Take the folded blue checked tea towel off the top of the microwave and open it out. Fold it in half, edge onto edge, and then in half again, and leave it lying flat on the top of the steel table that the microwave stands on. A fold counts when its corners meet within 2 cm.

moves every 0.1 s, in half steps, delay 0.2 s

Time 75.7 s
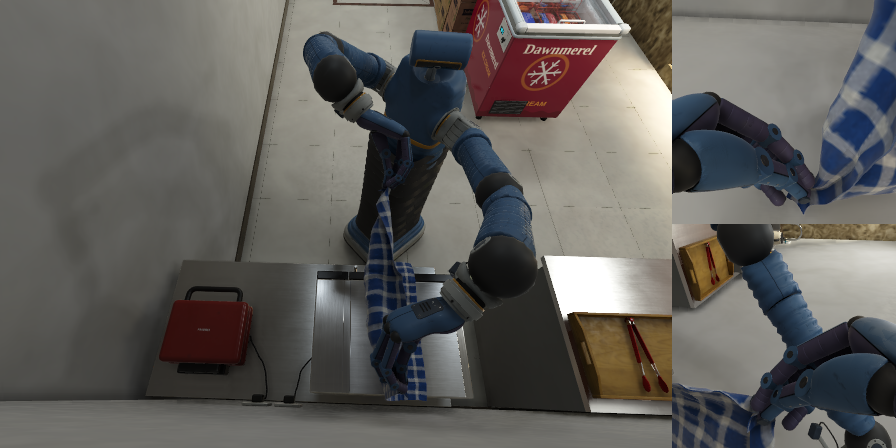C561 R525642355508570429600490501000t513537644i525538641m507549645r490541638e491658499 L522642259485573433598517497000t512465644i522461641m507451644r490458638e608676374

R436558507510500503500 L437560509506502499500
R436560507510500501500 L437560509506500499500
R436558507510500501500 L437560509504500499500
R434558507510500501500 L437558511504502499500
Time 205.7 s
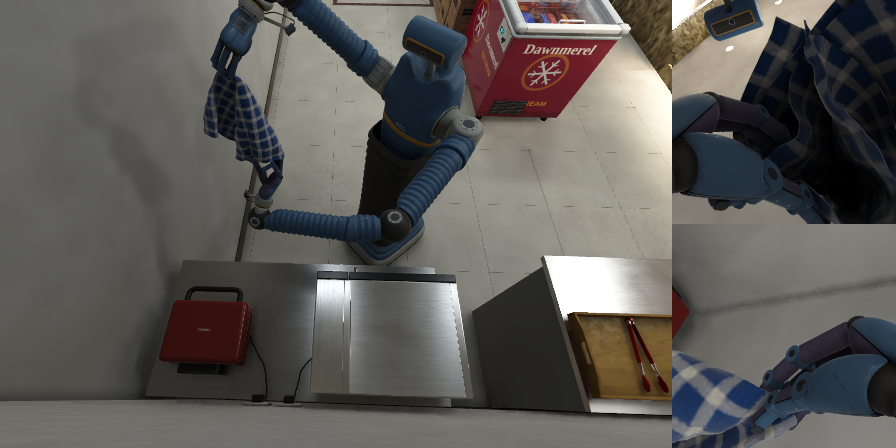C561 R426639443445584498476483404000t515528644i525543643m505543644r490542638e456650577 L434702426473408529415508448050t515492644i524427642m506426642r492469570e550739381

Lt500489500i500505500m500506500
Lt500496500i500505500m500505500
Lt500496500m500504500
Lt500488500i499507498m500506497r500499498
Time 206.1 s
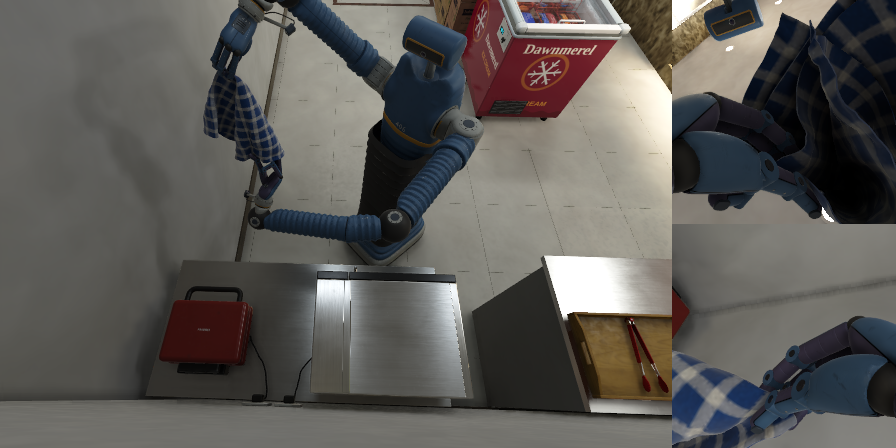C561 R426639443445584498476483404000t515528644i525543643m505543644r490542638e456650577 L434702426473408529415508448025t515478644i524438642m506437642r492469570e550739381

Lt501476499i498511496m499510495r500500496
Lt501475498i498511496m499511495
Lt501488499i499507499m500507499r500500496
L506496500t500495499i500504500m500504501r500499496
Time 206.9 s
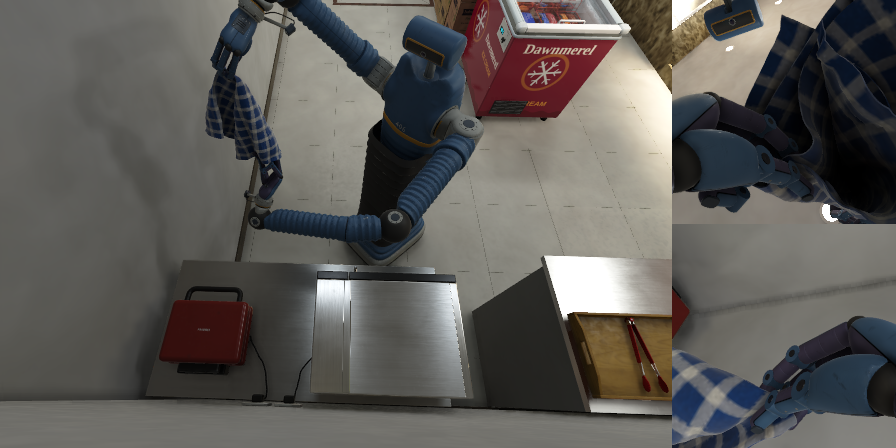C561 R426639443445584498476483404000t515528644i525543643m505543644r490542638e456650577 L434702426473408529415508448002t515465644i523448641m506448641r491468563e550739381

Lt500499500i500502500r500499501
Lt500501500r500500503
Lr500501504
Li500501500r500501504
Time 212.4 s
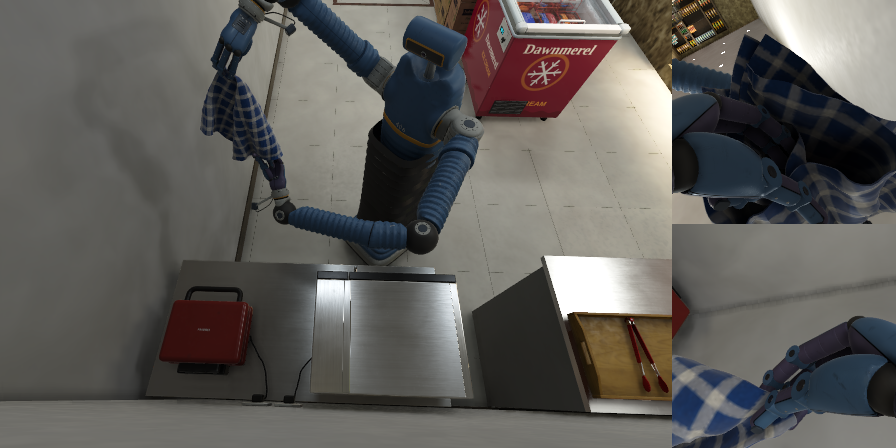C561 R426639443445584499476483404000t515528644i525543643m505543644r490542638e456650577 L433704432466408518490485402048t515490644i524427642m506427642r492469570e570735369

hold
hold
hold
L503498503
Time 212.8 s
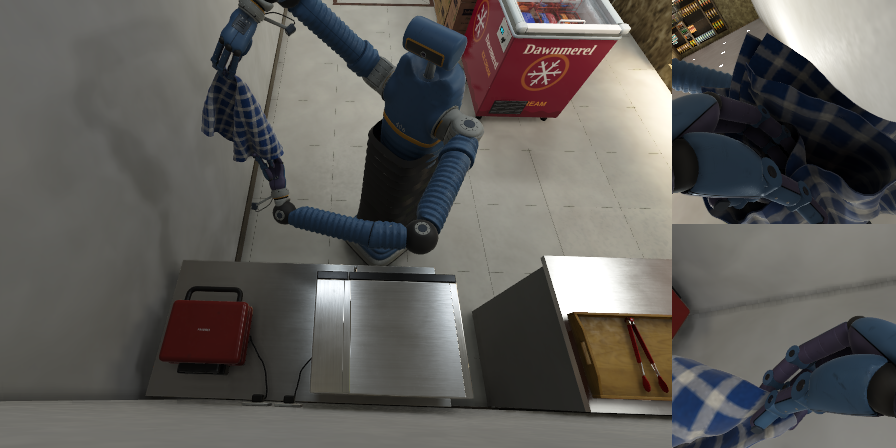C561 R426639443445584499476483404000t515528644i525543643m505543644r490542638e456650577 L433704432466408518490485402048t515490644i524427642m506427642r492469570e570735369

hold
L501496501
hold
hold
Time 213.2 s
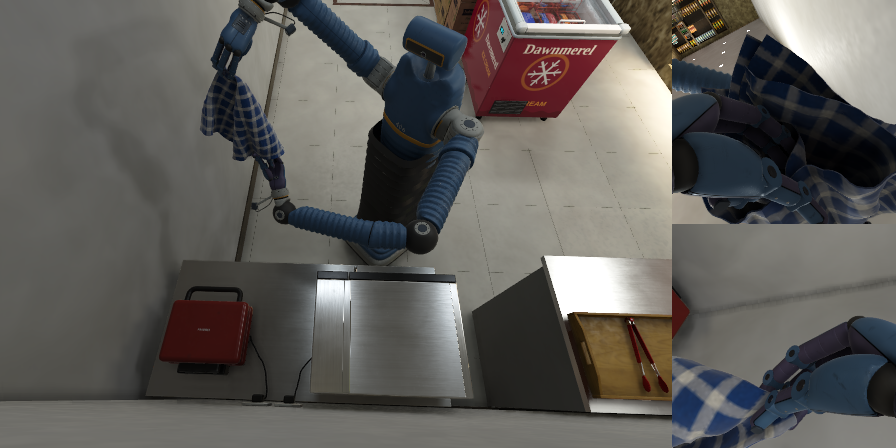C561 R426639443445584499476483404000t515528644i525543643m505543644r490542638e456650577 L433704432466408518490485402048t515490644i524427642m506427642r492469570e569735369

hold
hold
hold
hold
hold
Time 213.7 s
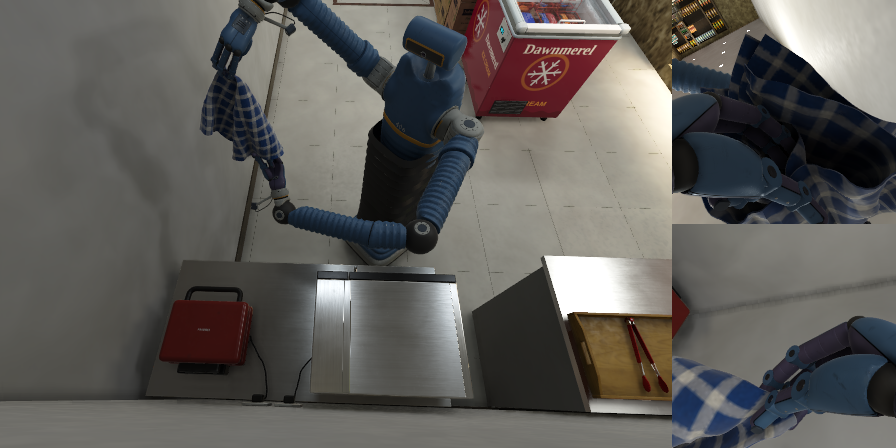C561 R426639443445584499476483404000t515528644i525543643m505543644r490542638e456650577 L433704432466408518490485402048t515490644i524427642m506427642r492469570e569735369

hold
hold
hold
hold
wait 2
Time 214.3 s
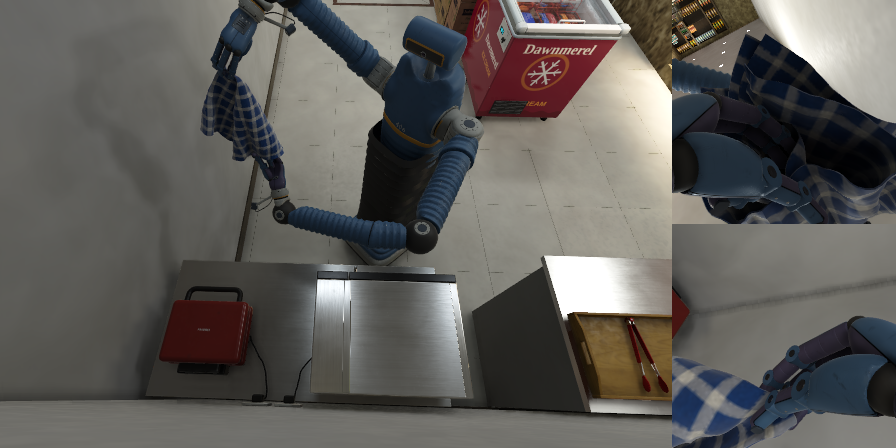C561 R426639443445584499476483404000t515528644i525543643m505543644r490542638e456650577 L433704432466408518490485402048t515490644i524427642m506427642r492469570e569735369

Lt512502500
Lt513502500
Lt513501500
Lt513501499
Lt512501499
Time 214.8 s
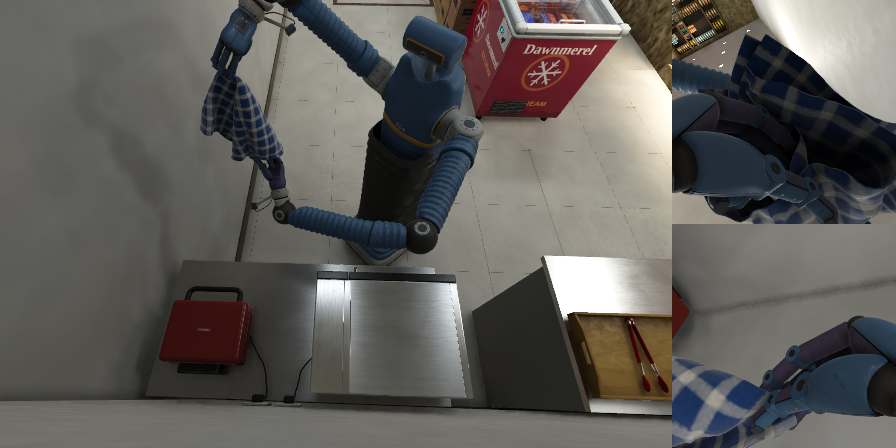C561 R426639443445584499476483404000t515528644i525543643m505543644r490542638e456650577 L433704432466408518490485402050t526492644i524427642m506427642r492469570e569735369

hold
Lt504500499
hold
hold
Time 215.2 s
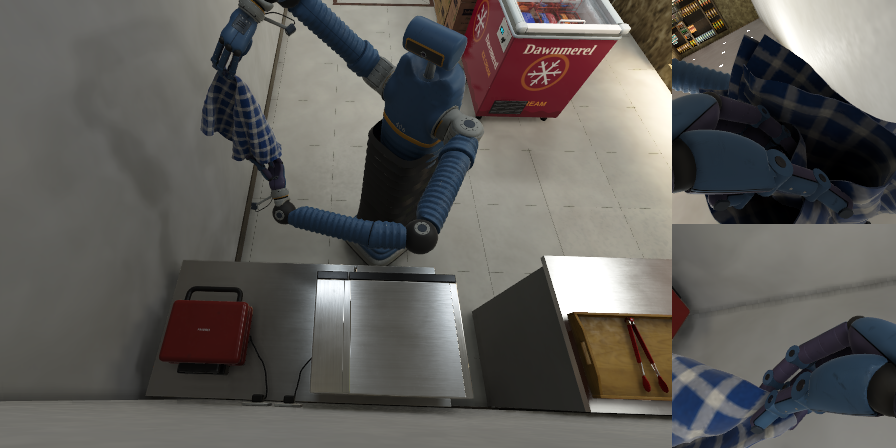C561 R426639443445584499476483404000t515528644i525543643m505543644r490542638e456650577 L433704432466408518490485402051t539493643i524427642m506427642r492469570e569735369

hold
hold
hold
hold
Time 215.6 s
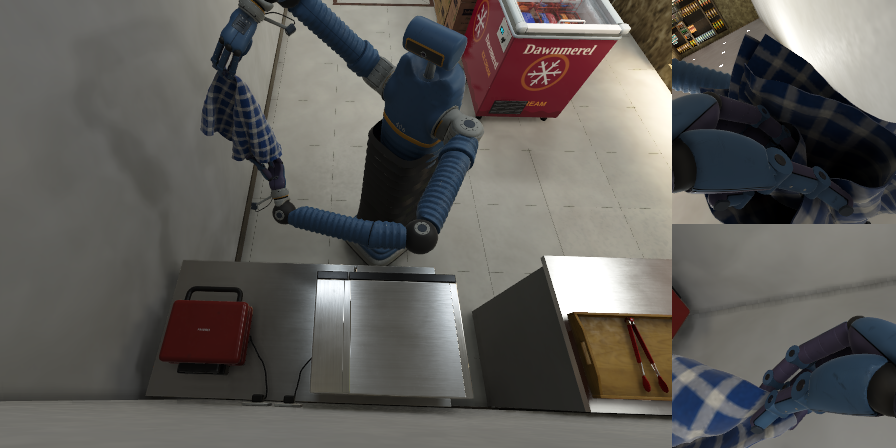C561 R426639443445584499476483404000t515528644i525543643m505543644r490542638e456650577 L433704432466408518490485402050t540492643i524427642m506427642r492469570e569735369

hold
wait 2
L503496497
L502494493
L499492490
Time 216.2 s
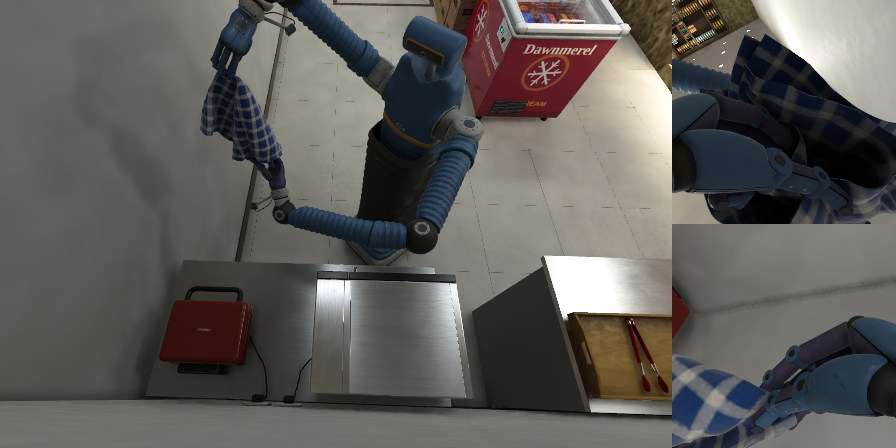C561 R426639443445584499476483404000t515528644i525543643m505543644r490542638e456650577 L433704432466408518490485402050t540492643i524427642m506427642r492469570e569735369

L499492490
L500494492
hold
hold
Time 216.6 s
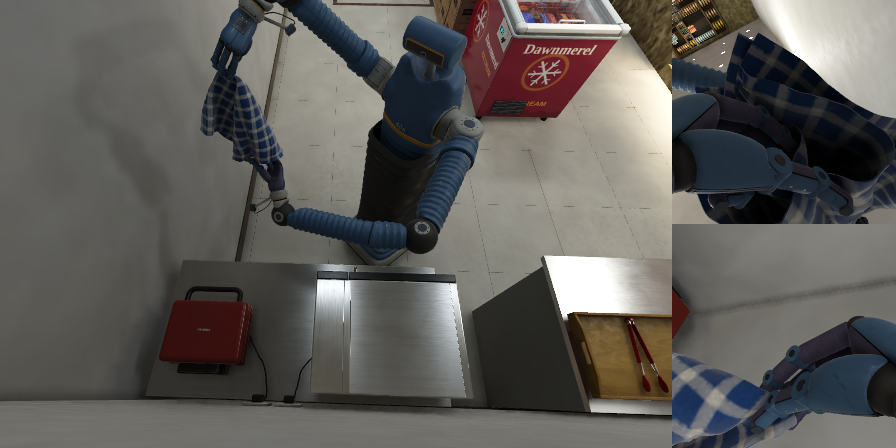C561 R426639443445584499476483404000t515528644i525543643m505543644r490542638e456650577 L432703430466408518490484402050t540492643i524427642m506427642r492469570e569735369

hold
hold
Lt493493502i499507500m500507500
Lt493489502i501506502m500507502
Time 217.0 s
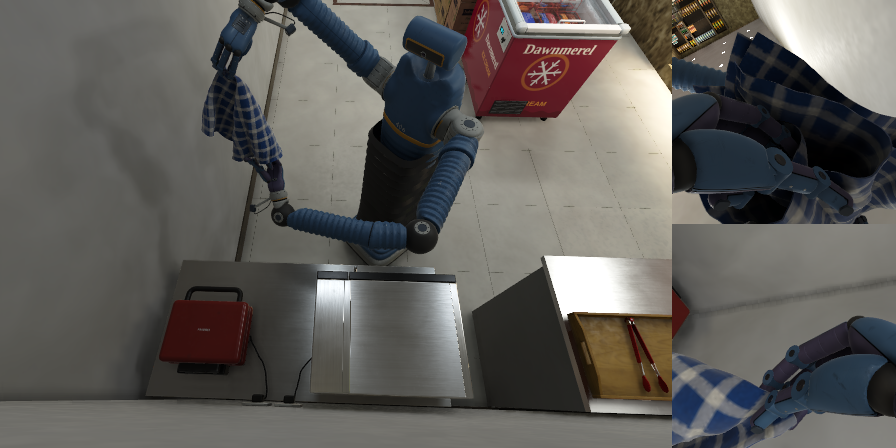C561 R426639443445584499476483404000t515528644i525543643m505543644r490542638e456650577 L432703429466408518490484402050t540492643i524427642m506427642r492469570e569735369

Li501507501m500507501
Lt498494500i500508500m500508500
Li499510499m500510499
Li498510499m500509499
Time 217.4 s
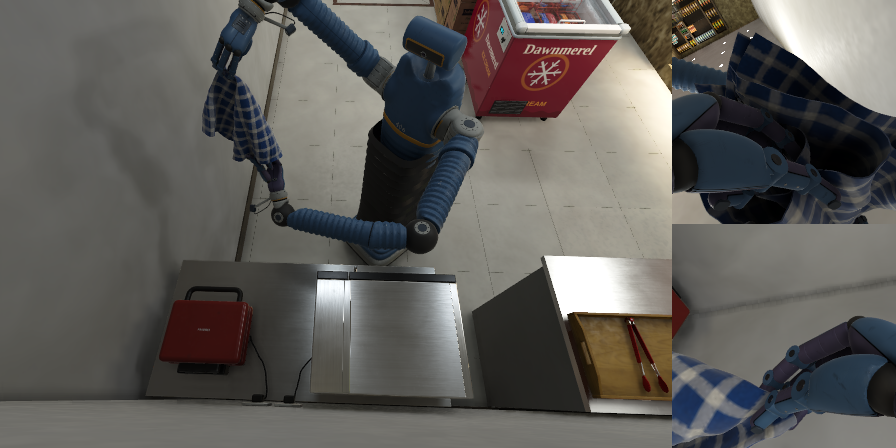C561 R426639443445584499476483404000t515528644i525543643m505543644r490542638e456650577 L432703429466408518490485402034t533483645i525433644m506434644r492469570e569735369

Li499506499
hold
hold
hold
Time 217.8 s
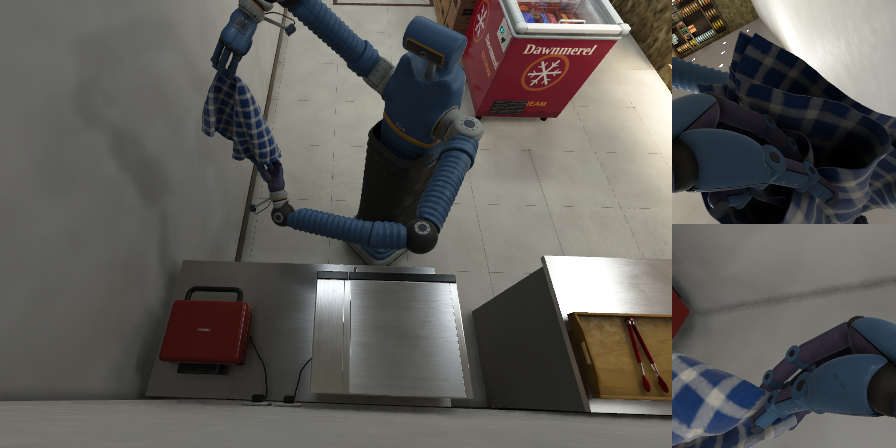C561 R426639443445584499476483404000t515528644i525543643m505543644r490542638e456650577 L432703429466408518490485402021t533480644i523444643m506444643r492469570e569735369

hold
hold
hold
hold
Lt498477499i500506500m500507500
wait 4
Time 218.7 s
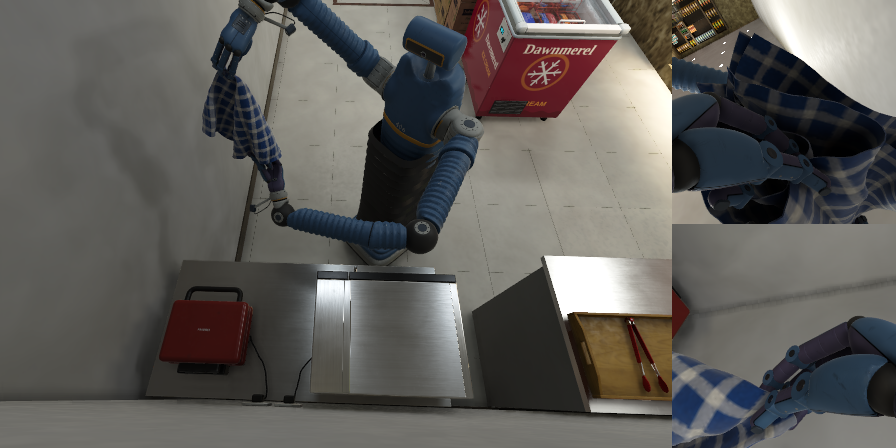C561 R426639443445584499476483404000t515528644i525543643m505543644r490542638e456650577 L432703429466408518490485402007t532470644i523448642m506448643r492469570e569735369

hold
hold
hold
hold
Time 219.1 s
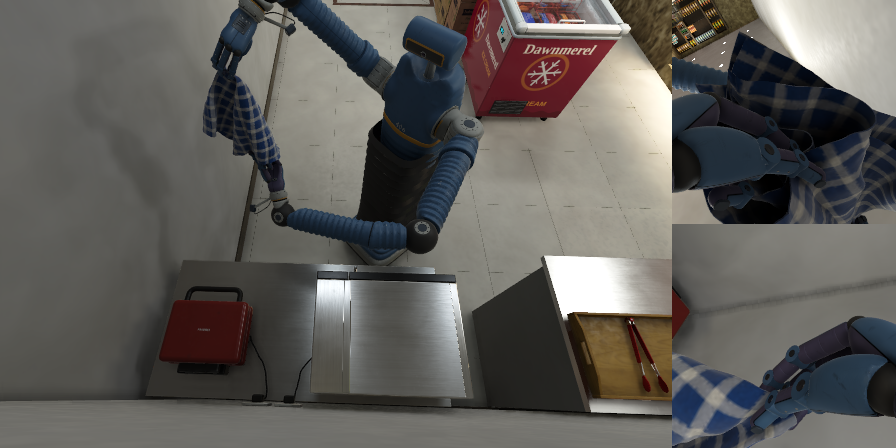C561 R426639443445584499476483404000t515528644i525543643m505543644r490542638e456650577 L432703429466408518490485402000t531462644i523448643m506451642r492469570e569735369

hold
hold
hold
hold
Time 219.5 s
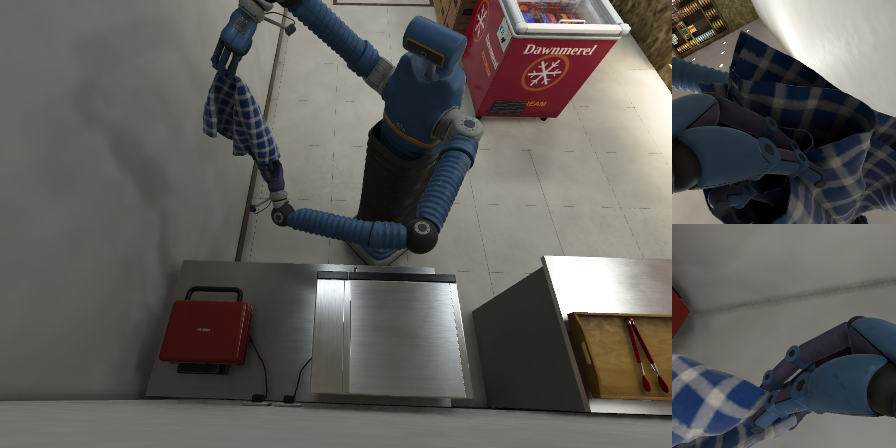C561 R426639443445584499476483404000t515528644i525543643m505543644r490542638e456650577 L432703429466408518490485402000t531462644i523448643m506451642r492469570e569735369

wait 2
Lt489494500
hold
Lt489494500
Lt492494499
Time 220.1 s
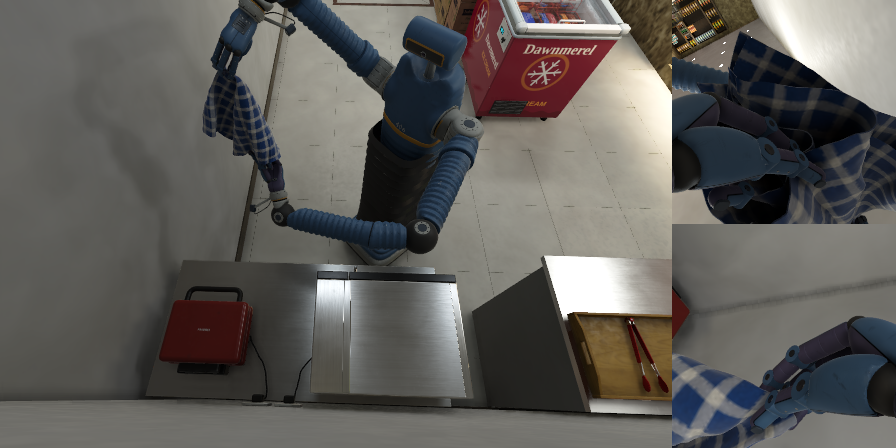C561 R426639443445584499476483404000t515528644i525543643m505543644r490542638e456650577 L432703429466408518490485402000t530462644i523448643m506451642r492469570e569735369

hold
hold
hold
hold
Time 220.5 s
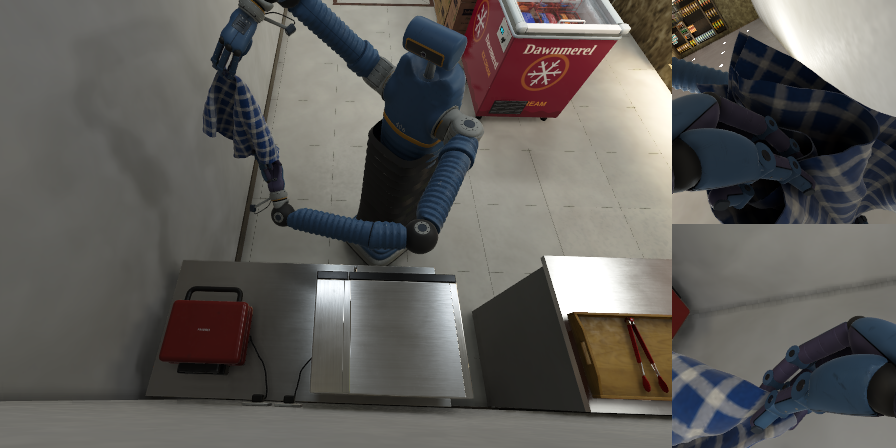C561 R426639443445584499476483404000t515528644i525543643m505543644r490542638e456650577 L432703429466408518490485402000t518462644i524446644m506451643r492469570e569735369

hold
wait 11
Lt500506500
Lt511509500
hold
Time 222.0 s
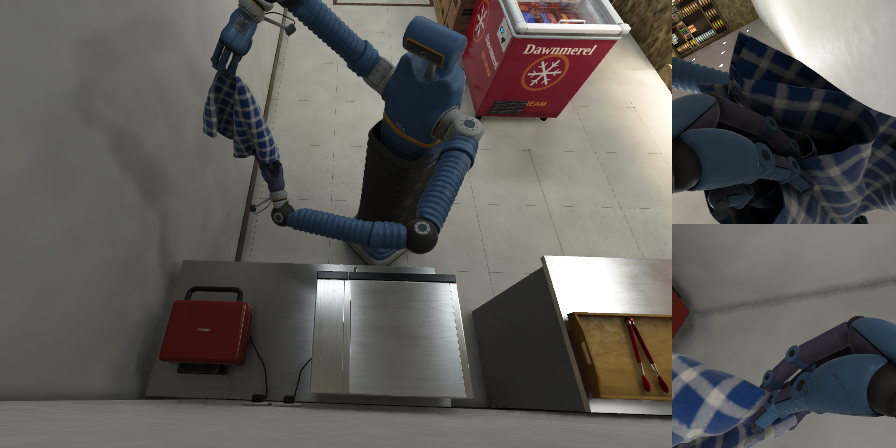C561 R426639443445584499476483404000t515528644i525543643m505543644r490542638e456650577 L432703429466408518490485402000t518461644i524446644m506451643r492469570e569735369

Lt510504500
hold
hold
hold
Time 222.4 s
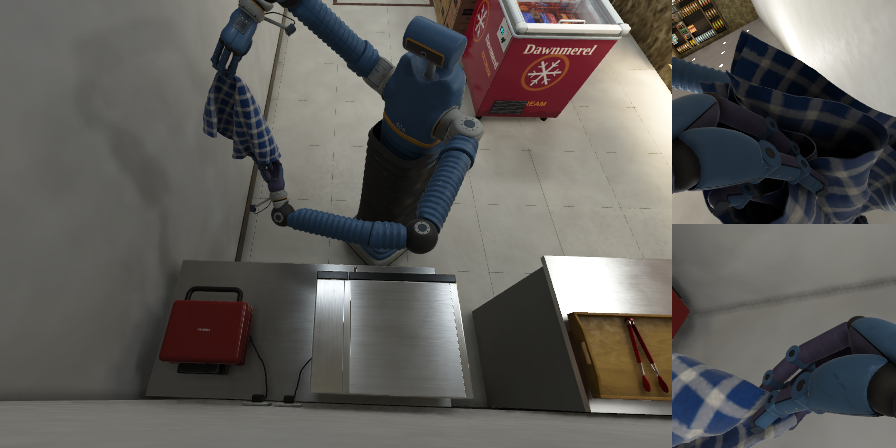C561 R426639443445584499476483404000t515528644i525543643m505543644r490542638e456650577 L432703429466408518490485402003t529469644i523450642m506451643r492469570e569735369

hold
hold
hold
hold
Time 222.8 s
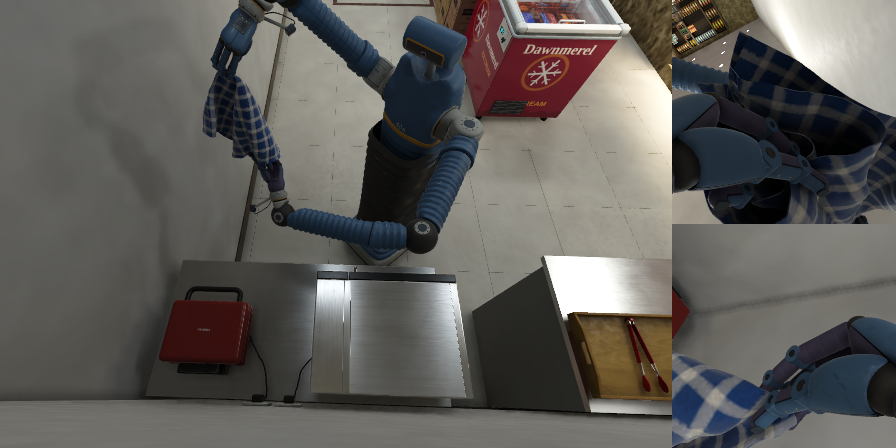C561 R426639443445584499476483404000t515528644i525543643m505543644r490542638e456650577 L432703429466408518490485402004t530470644i523451642m506451643r492469570e569735369

hold
hold
hold
hold
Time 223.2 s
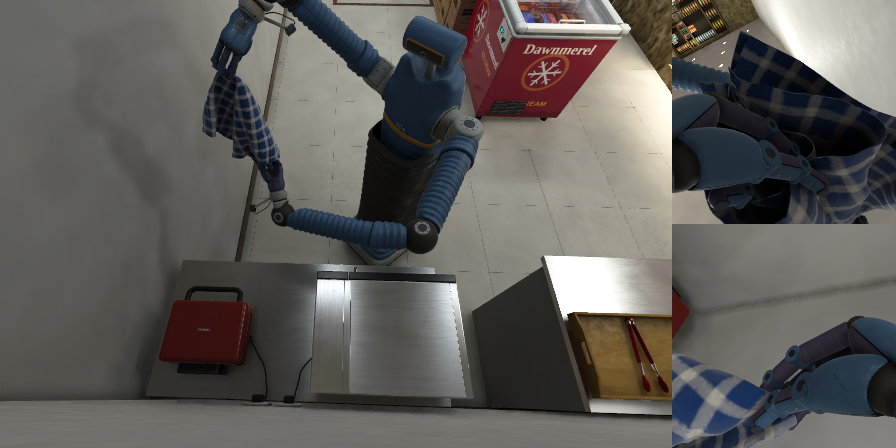C561 R426639443445584499476483404000t515528644i525543643m505543644r490542638e456650577 L432703429466408518490485402004t530470644i523451642m506451643r492469570e569735369

hold
Lt501480498i498509495
Lt502467495i497511495
Lt502467494i498510494
Lt501470494
Lt500473494i498513494
Li497513494
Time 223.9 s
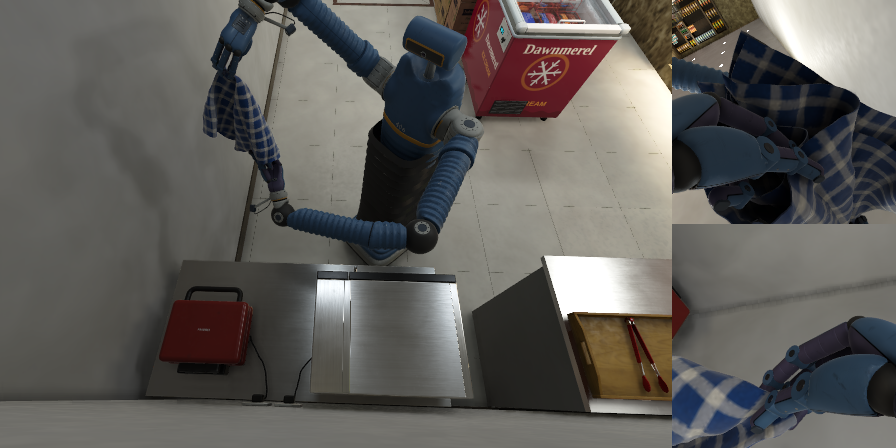C561 R426639443445584499476483404000t515528644i525543643m505543644r490542638e456650577 L432703429466408518490485402000t533457643i523448643m506451643r492469570e569735369

Lt499475494i497513495
hold
Li499513495
hold
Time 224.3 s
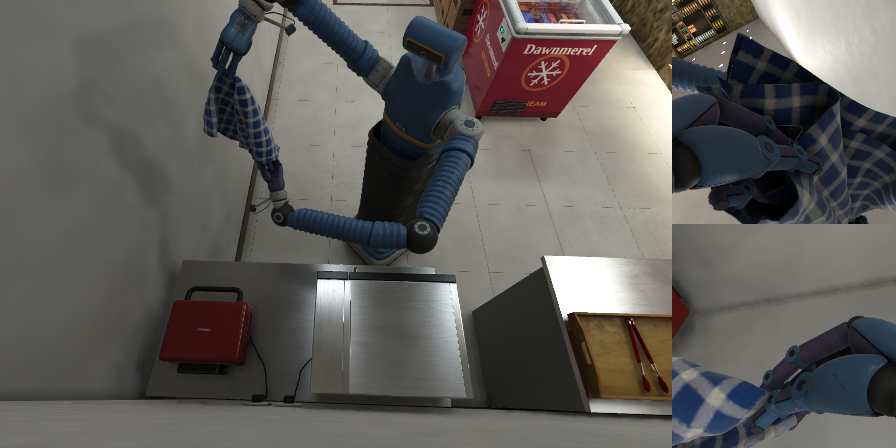C561 R426639443445584499476483404000t515528644i525543643m505543644r490542638e456650577 L432703429466408518490485402000t534451643i522445643m506451643r492469570e569735369

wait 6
Lt492480494
hold
hold
Lt492479494
hold
hold
hold
hold
hold
Lt488509501m500505496
hold
Lm500504496
Lt488502500
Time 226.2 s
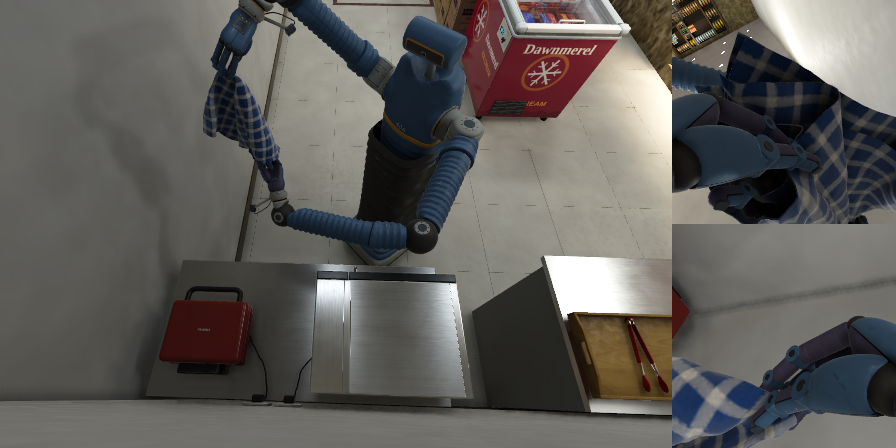C561 R426639443445584499476483404000t515528644i525543643m505543644r490542638e456650577 L432703429466408518490485402000t534451643i523445643m506451642r492469570e569735369

Lt489497500i499508496
Lt489494500
Lt492492500
hold
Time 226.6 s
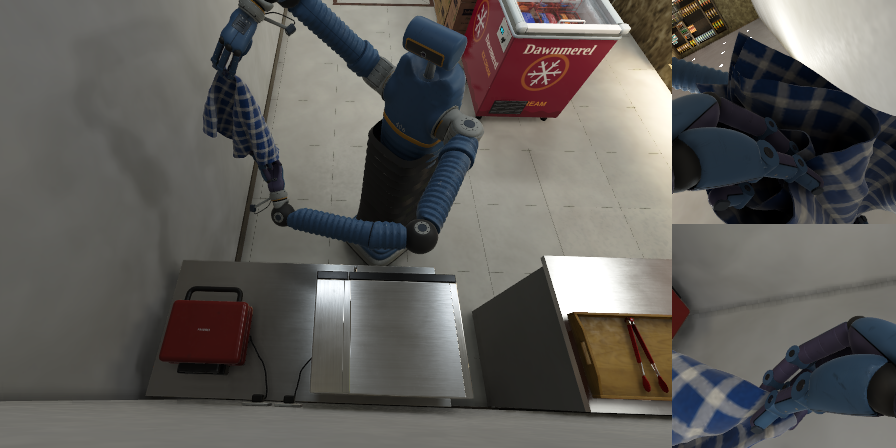C561 R426639443445584499476483404000t515528644i525543643m505543644r490542638e456650577 L432703429466408518490485402000t524466644i522450642m506456638r492469570e569735369

Lt496492499i499508496
hold
hold
Li498508495
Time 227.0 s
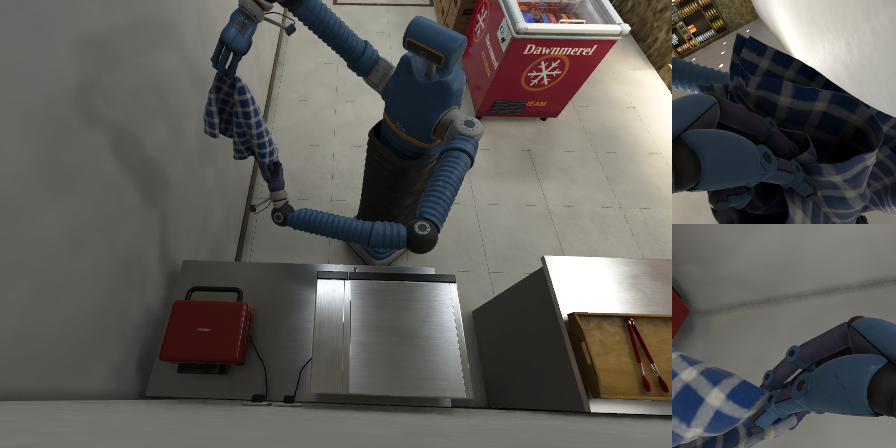C561 R426639443445584499476483404000t515528644i525543643m505543644r490542638e456650577 L432703429466408518490485402000t519467645i523451642m506455638r492469570e569735369

hold
hold
Li498509495
hold
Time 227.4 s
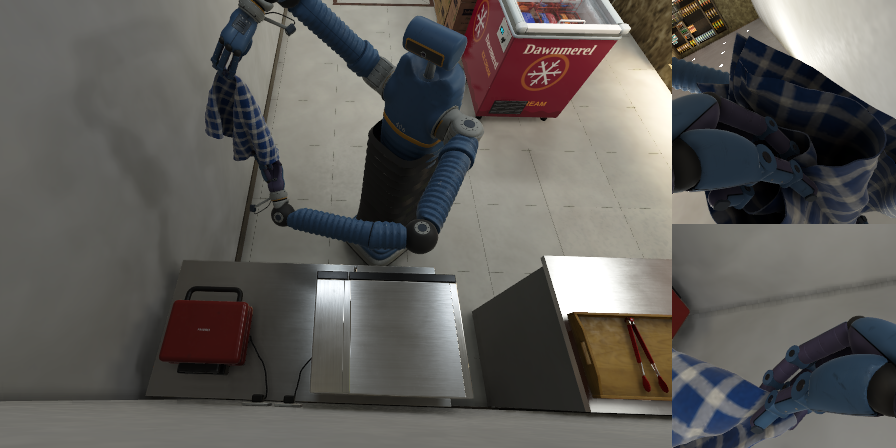C561 R426639443445584499476483404000t515528644i525543643m505543644r490542638e456650577 L432703429466408518490485402000t518467644i523451641m506455638r492469570e569735369

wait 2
Lt497501500i501496502m500497504
Lm500499504
Li501497501m500500503
Lm500504501
Lt499501500m500505500
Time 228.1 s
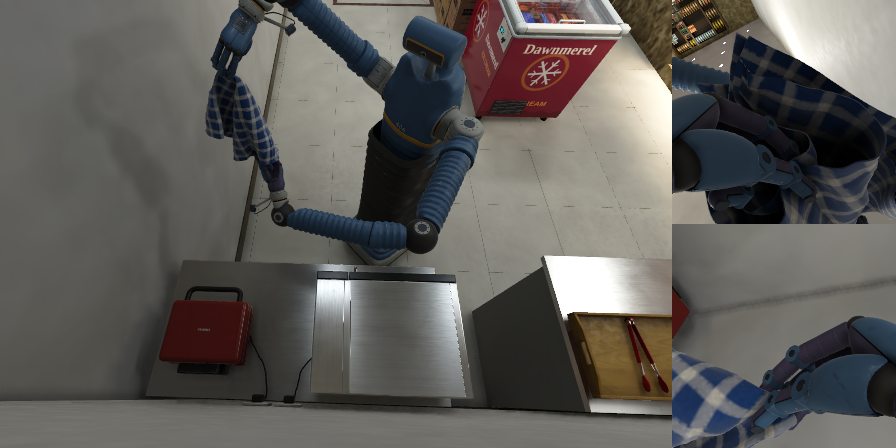C561 R426639443445584499476483404000t515528644i525543643m505543644r490542638e456650577 L432703429466408518490485402002t516467644i523448642m506453642r492469570e569735369

Lt499500500m500500499
Lt500488499i499505498m500504496r500499499
Lt501474497i498511496m499509494r500500496
Lt502465494i497514494m499515491
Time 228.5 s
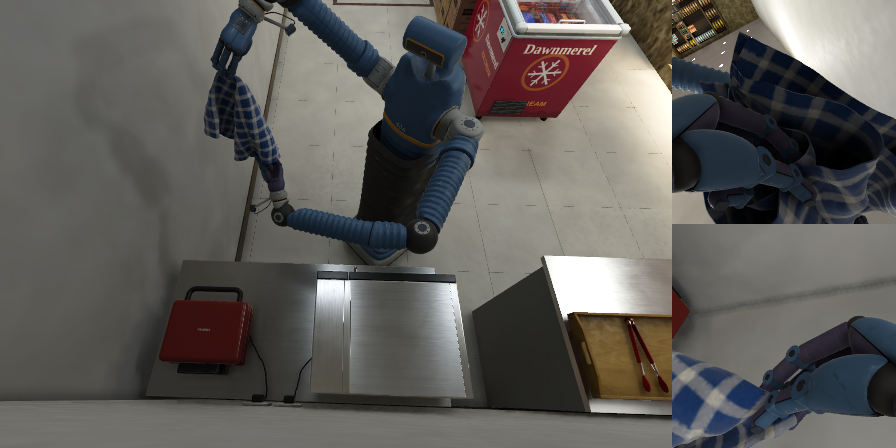C561 R426639443445584499476483404000t515528644i525543643m505543644r490542638e456650577 L432703429466408518490485402003t515470644i524447642m506456643r492469570e569735369

Li497513494r500500496
Lt502467493r500499496
hold
Lr500499497
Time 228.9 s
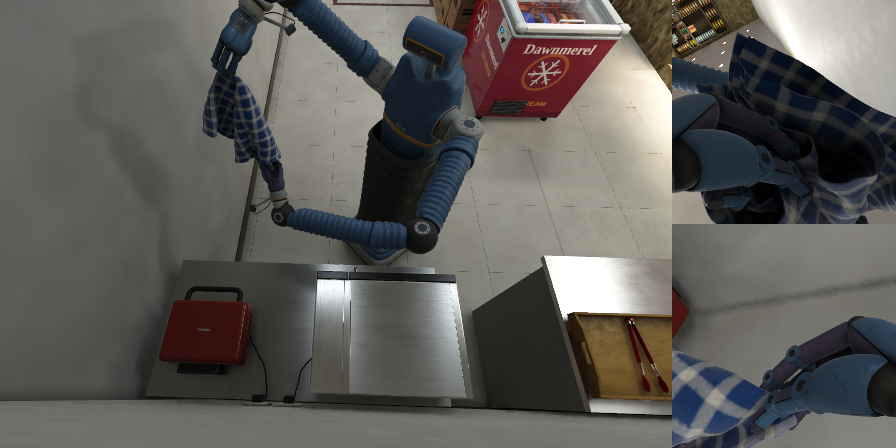C561 R426639443445584499476483404000t515528644i525543643m505543644r490542638e456650577 L432703429466408518490485402000t515464644i523450641m504455642r492469567e569735369

Lr500499497
Lr500499497
Lr500499497
Lr500499497
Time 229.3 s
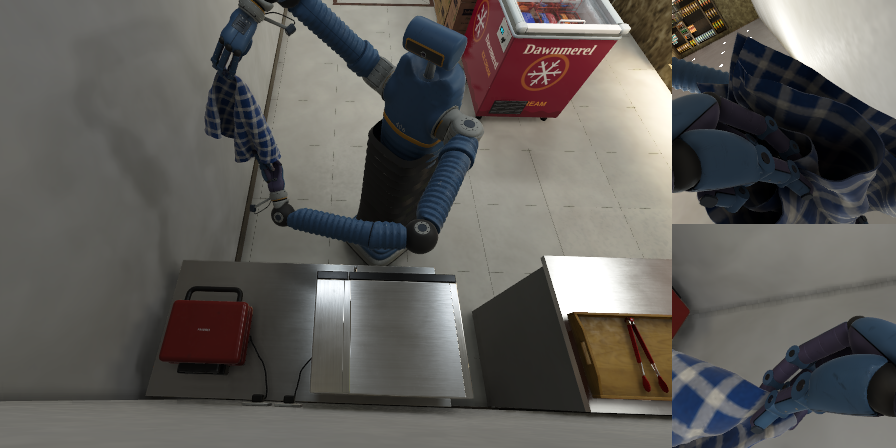C561 R426639443445584499476483404000t515528644i525543643m505543644r490542638e456650577 L432703429466408518490485402000t515464644i523450641m502456641r491467562e569735369

Lr499498498
hold
hold
hold
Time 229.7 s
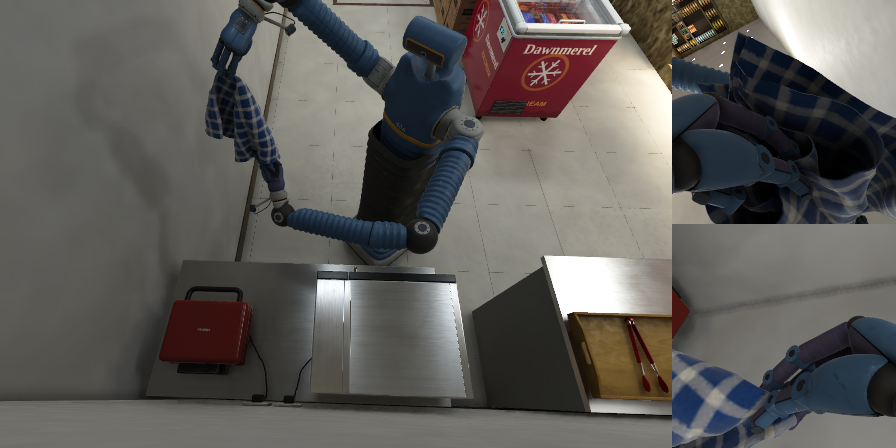C561 R426639443445584499476483404000t515528644i525543643m505543644r490542638e456650577 L432703429466408518490485402000t515464644i523450641m502456641r491465558e569735369

hold
hold
hold
hold
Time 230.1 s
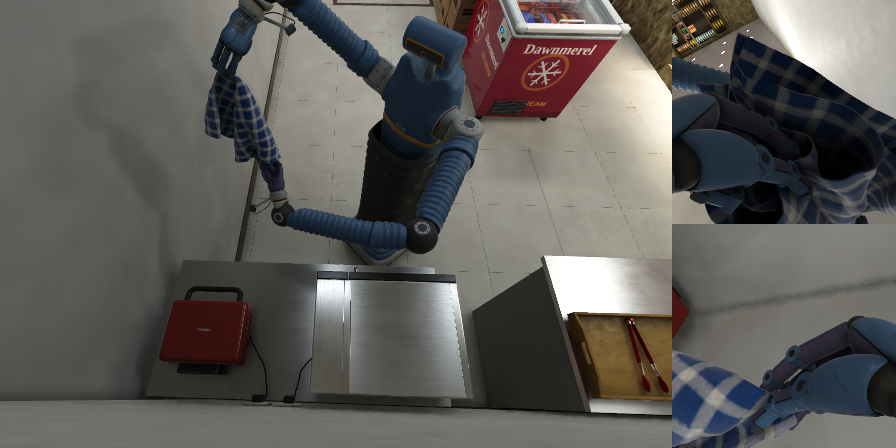C561 R426639443445584499476483404000t515528644i525543643m505543644r490542638e456650577 L432703429466408518490485402000t515464644i523450641m502456641r490465558e569735369

hold
hold
hold
R496492490500504497500 L520484492502504493500
R491486478499510496500 L536472486502508487500
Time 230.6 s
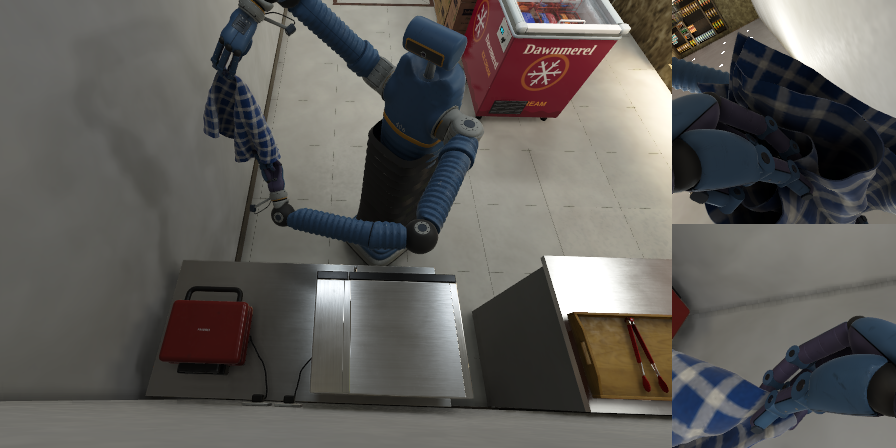C561 R426639443445584499476483404000t515528644i525543643m505543644r490542638e456650577 L432703429466408518490485402000t515464644i523450641m502456641r490465558e569735369

R491484470499512496500 L545464478501508483500
R494484467500512494500 L548466478501504483500
R491488470499510493500 L546466479499498484500
R493490471497508494500 L540472482495490486500
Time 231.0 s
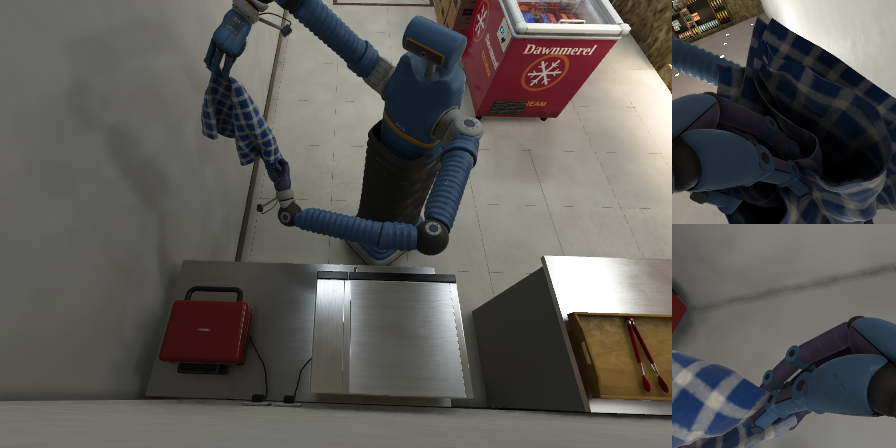C561 R423637438448586502469483406000t515528644i525543643m505543644r490542638e457649571 L439698426458411519484487402000t515464644i523450641m502456641r490465558e577730366

R494492479497506497500 L530476486492484488500
R495492486497504497500 L524482491492482491500
R496494490 L519486497492480494500
R499496490499500499500 L516488496492480494500
